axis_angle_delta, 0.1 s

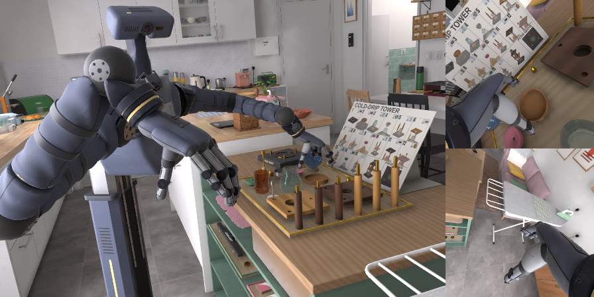R 374 -500 299, 0 0 -100, 100 0 0, 96, tips 15 -12 123, 21 106 124, 4 106 125, -13 107 122, -28 104 102. L 540 363 73, 0 0 -100, -96 -28 0, 96, tips 15 12 123, 23 -106 124, 6 -106 125, -10 -40 66, -21 -39 59. Base. Camera 564 -992 496, -27 93 -24, 96 25 -9

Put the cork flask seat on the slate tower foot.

right position: 0.0 0.0 0.0
left position: 0.0 0.2 -0.7; rotation: 0.28 -0.86 0.42 0.1; thumb: 0.0 0.0 0.0; index: -0.1 0.0 0.0; middle: 0.0 0.0 0.0; ring: 0.0 0.0 0.1; little: 0.1 0.0 0.0
base: 0.0 0.0 0.0
